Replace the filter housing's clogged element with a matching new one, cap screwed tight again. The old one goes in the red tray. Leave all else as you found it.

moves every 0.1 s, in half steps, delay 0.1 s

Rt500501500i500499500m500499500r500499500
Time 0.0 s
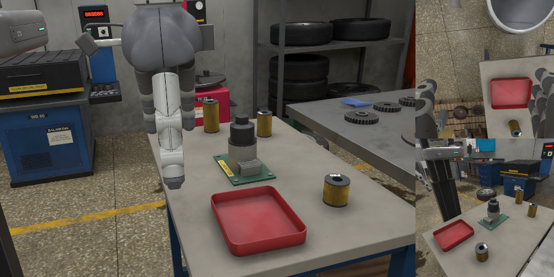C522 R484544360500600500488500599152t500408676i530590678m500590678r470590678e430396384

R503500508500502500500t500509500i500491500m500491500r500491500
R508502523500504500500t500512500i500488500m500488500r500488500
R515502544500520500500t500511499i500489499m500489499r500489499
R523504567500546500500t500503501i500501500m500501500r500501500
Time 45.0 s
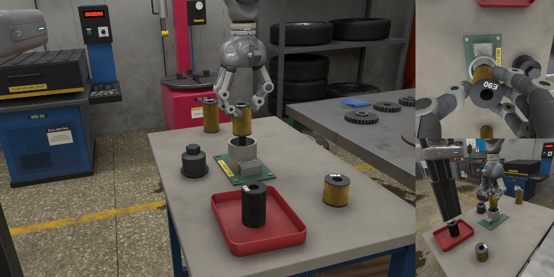C522 R518564459496600499402496482043t500468675i530519676m500534679r470517675e466424418

R498524500
R498528500
R500532500
R500534500
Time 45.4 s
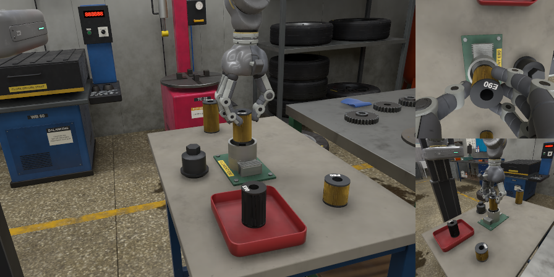C522 R519569459496600498402495482043t500468675i530519676m500534679r470517675e469428419

R500532498
R500532498
R500532500
R500530500
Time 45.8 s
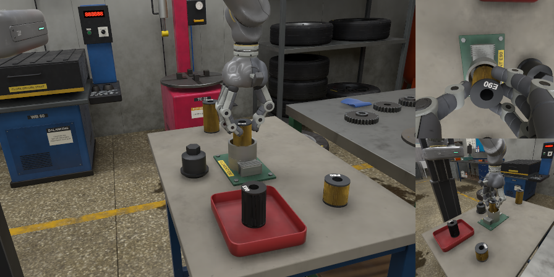C522 R519576459496600498402495482043t500468675i530519676m500534679r470517675e471432420

R500524500
R500522498
R500526498t500517495m500482496r500499500
R498524500t500517495r500498500
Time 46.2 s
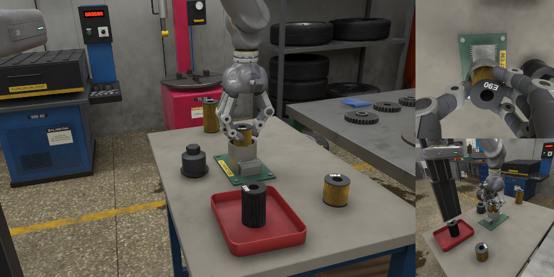C522 R519579459496600498402496482043t500468675i530518676m500535679r470517675e472435420

R498512500t500518494i500496499m500480496
R498502498t500519494i500495499m500479496r500496499
R498500498t500520494
hold
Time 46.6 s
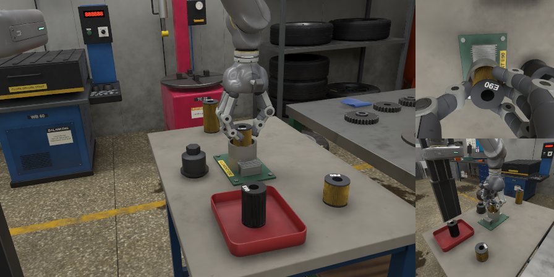C522 R519579459496600498402495482043t500469674i530519676m500536679r470517675e472434420

Rt500519494r500497499
R498502500
Rt500513496i500496499m500485497r500498499
Rt500505499i500499500m500495499r500499500
R498500500t500499500i500501500m500501500r500501500
Rt500498500i500502500m500502500r500502500
R498498500t500497500i500504500m500503500r500504500
R500486500t500496500i500505500m500504500r500505500
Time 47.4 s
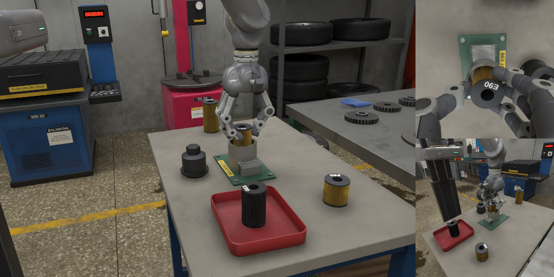C522 R519579459496600498402496482047t500467675i530520676m500537679r470518676e472434420

R500470500t500487500i500521501m500510499r500523501
R496458500500502498500t500478500i500527501m500517499r500528502
R488458497500508498500t500473501i500530502m500523500r500531503
R470472495500522498500t500472501i500531501m500526500r500531502
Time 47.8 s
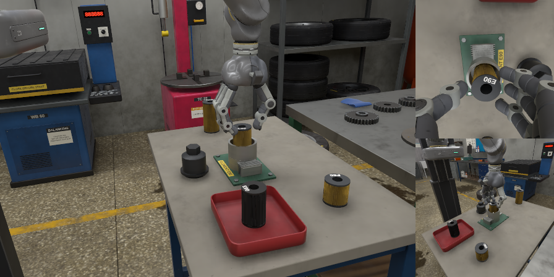C522 R518573459496600498402496483066t500457675i530537677m500546679r470536677e470430420

R453490493500538498500i500523500m500518499r500523500
R447504492500550496500t500489500m500507499
R447510490500556496500
R447512492500556498500
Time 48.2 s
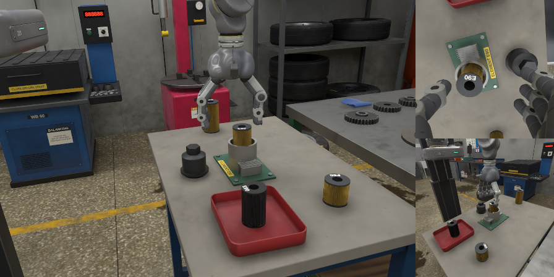C522 R509570458499600499400499510116t500431676i530567678m500570678r470566678e465421421

R449514492500558498500
R449516492500558498500r500501500
R447518492500556500500
R447520490500552502500
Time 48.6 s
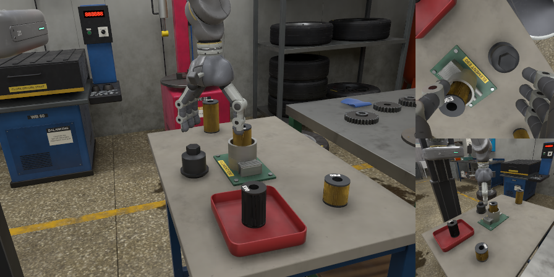C522 R498573456501600500415501552116t500430676i530569678m500569678r470568678e461416428

R447524490500544502500
R458526493500526500500
R474524495
R488514497
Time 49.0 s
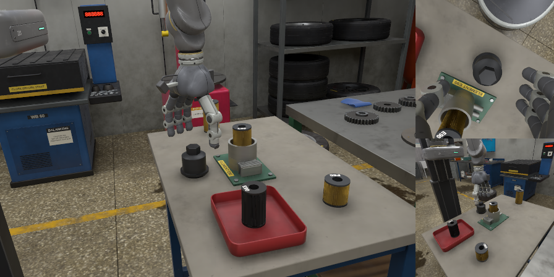C522 R487578454501600500436500576116t500430676i530569678m500569678r470568678e460416435

R498504500
hold
hold
R500518500t500508500i500491500m500492500r500492500
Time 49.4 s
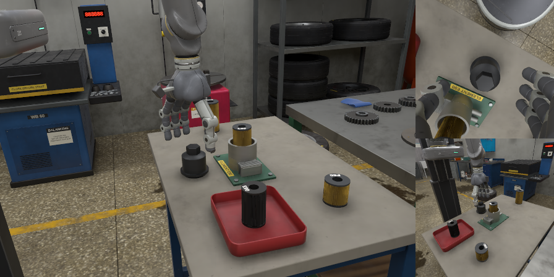C522 R485580454500600500436500576116t500430676i530569678m500569678r470568678e460417437

R500538500t500512500i500488500m500488500r500488500
R500552502500500502500i500488500m500488500r500488500
R500556502i500488500m500488500r500488500
R498546500t500504500i500488500m500488500r500488500
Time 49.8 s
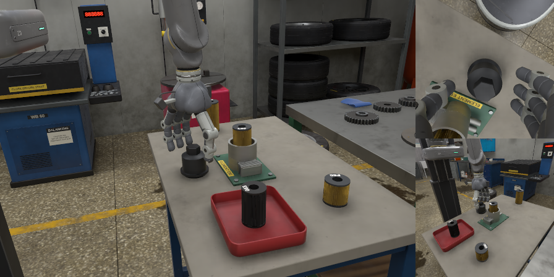C522 R485589454499600500436500577095t500440676i530557678m500558678r470557678e464423439

R498528500t500504500i500488500m500488500r500488500
R500512500t500507500i500488500m500488500r500488500
Rt500509500i500488500m500488500r500488500
Rt500509500i500495500m500495500r500495500
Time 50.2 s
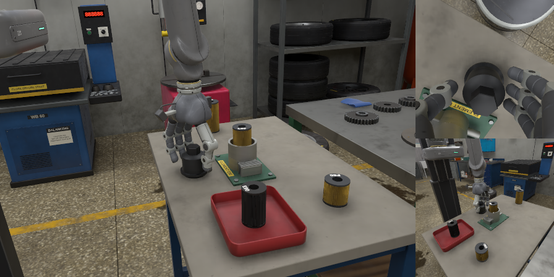C522 R485595454499600500436500576076t500444676i530543678m500544678r470543678e467429441

Rt500511500i500495500m500495500r500495500
Rt500512500i500497500m500496500r500497500
R500498500t500503500i500499500m500499500r500499500
R500484500t500507498i500495499m500494499r500495499
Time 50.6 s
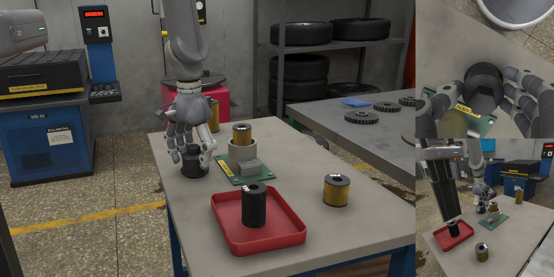C522 R485594454500600500436500576060t500455676i530537678m500539678r470537678e467429442

R502466500t500518495i500489498m500487497r500489498
R504442500500494500500t500530491i500483496m500481495r500483496
R510424501500486500500i500487497m500480495
R518424502500468500500t500525494i500489498m500474495r500489498e470446459
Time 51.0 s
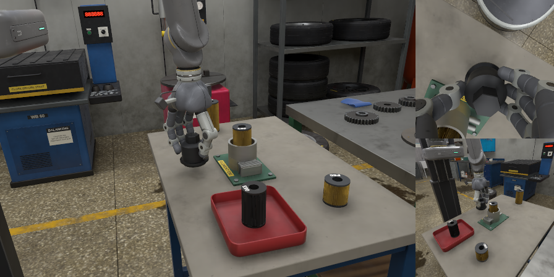C522 R486585454500600500433500574057t500460675i530528676m500541678r470528676e464423439

R526432503500448500500t500519496i500492499m500480497r500493499e477460453
R536444506500440502500t500515497i500494499m500483497r500495499e488476448
R544452507500440502500t500512499i500497500m500485498r500498500
R549460507500440500500t500509499i500499500m500487498r500499500
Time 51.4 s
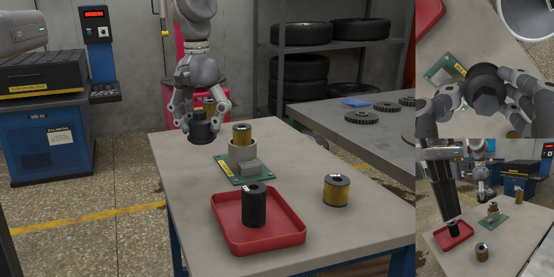C522 R493570455500600500410500543057t500459675i530528677m500540679r470527677e459413429

R553466508500438500500t500507499m500488498r500501500
R557472510500440500500t500506499i500501500m500489498r500501500
R561476511502440500500t500504499r500502500
R563480509502444500500m500490498
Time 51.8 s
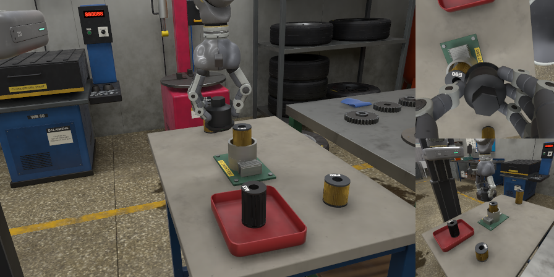C522 R505563457500600500400500497058t500458676i530529677m500540679r470528677e460414420

R561486509500450500500m500489498
R549496507500468500500t500506499i500499500m500487498r500499500
R534504506500486500500t500509499m500486498r500497500
R516506504t500510499i500498500
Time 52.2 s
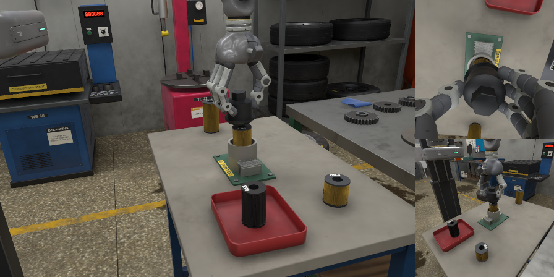C522 R516561459499600500405499468059t500457675i530529677m500539679r470529677e464420415

hold
Rt500509499m500489498
R500498500500500498500t500507499i500500499
Rt500506499i500501500m500490498r500501500
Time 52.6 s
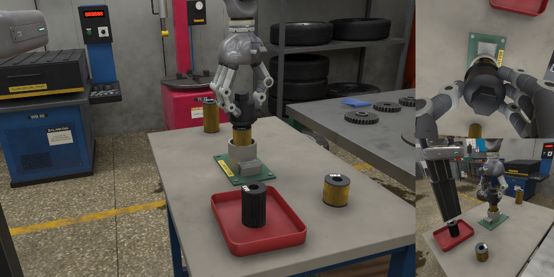C522 R518561459500600500406499466058t500458676i530528677m500539679r470528677e465422415

Rt500505499
R498500498t500504499
R498506496t500505499
R498514496500498500500t500507499m500489498
R498526496500496500500t500509499i500499500m500488498r500499500
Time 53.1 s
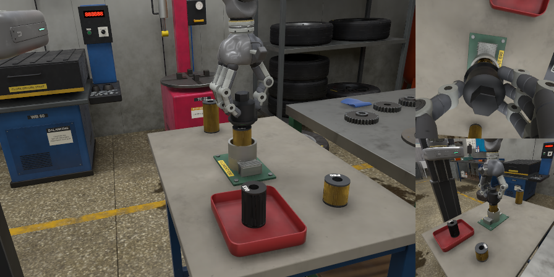C522 R518562459500600500406500466059t500457676i530529677m500539679r470528677e465422415

R498534498500494500500t500510499i500498500
R498540500500492500500
R500540500500492500500t500508499i500499500m500489498
R500532500t500507499
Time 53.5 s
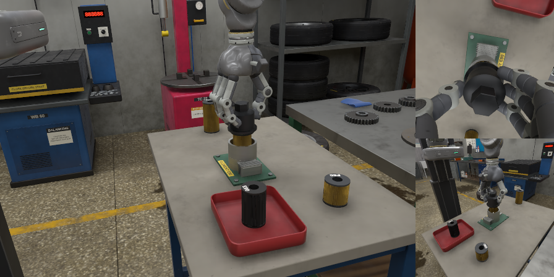C522 R517569458500600500408500461058t500457676i530528677m500539679r470528677e468426416

R500524500t500506499i500501500m500490498r500501500
R500518500t500505499
R498514500t500504499
R498510498t500506500
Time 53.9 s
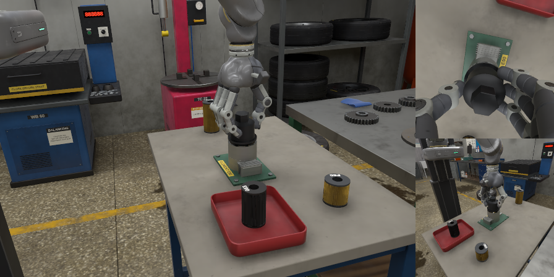C522 R518575459500600500409500460058t500457676i530528677m500538678r470529677e470431416

Rt500509499i500499500m500489499r500499500
Rt500513498i500497499m500488498r500497499
hold
R500508498500502500500t500512498
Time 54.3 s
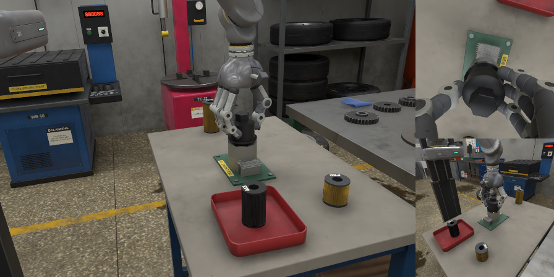C522 R518575459500600500409500460058t500457676i530527677m500538678r470528677e470431417

R500508498500512500500t500511499i500499500m500489499r500499500
R498508498500528500500t500510499i500500501
R498508498500548500500t500509499
R498508496500568500500m500489499
